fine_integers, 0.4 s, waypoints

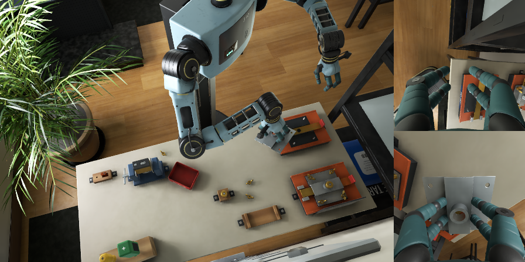R 377 -63 104, 23 11 -97, -97 3 -22, 40, tips 19 -29 130, 19 28 131, -19 28 131, -19 -29 131. L 429 246 152, 28 0 -96, 83 -51 24, 33, tips 19 25 131, 19 -24 131, -19 -24 131, -19 24 131. Base. Camera 483 -593 1138, -32 30 -90, 78 63 -7
37733,-6340,10390,-20278,20714,-1203,4047,1857,-2875,13044,1857,2792,13106,-1857,2800,13100,-1857,-2862,13088,42927,24625,15171,25927,14710,3625,3271,1860,2455,13117,1857,-2435,13087,-1857,-2443,13118,-1857,2413,13120,0,0,0

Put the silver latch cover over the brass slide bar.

44087,3297,9890,-14892,27108,-33,2589,1857,-2090,12902,1857,1193,12702,-1857,1221,12698,-1857,-1202,12685,42924,24626,15165,25919,14705,3614,3304,1860,2478,13122,1857,-2473,13095,-1857,-2418,13126,-1857,2451,13128,2,0,0
